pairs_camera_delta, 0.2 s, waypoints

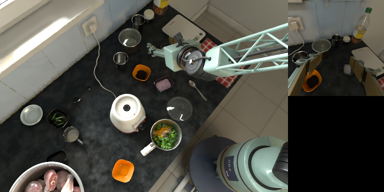R 81 -243 919, -33 -43 84, 93 -33 19, 100. Base. Camera 966, 4 -36 -93

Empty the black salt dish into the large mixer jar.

position x=+35 y=-25 z=+45 rotation rx=-0.6 ry=+2.4 rz=+3.3 | base forward=+0 left=+0 turn_left=+0.0
